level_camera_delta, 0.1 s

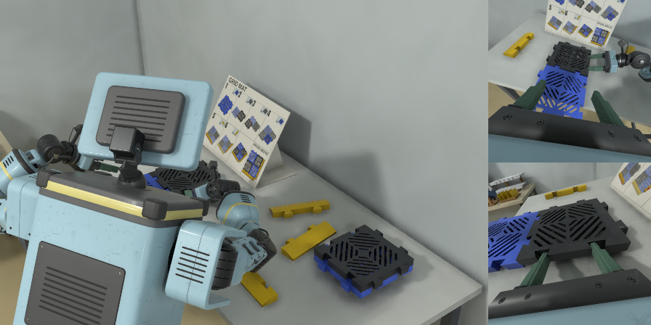R -192 1154 1765, -52 44 73, 81 -1 58, 78. L -473 991 1680, 65 57 51, 62 0 -78, 88. Base. Camera 1978, -1 51 86, 100 3 0

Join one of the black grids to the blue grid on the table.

R500506500500500499482 L500500500 B500500500
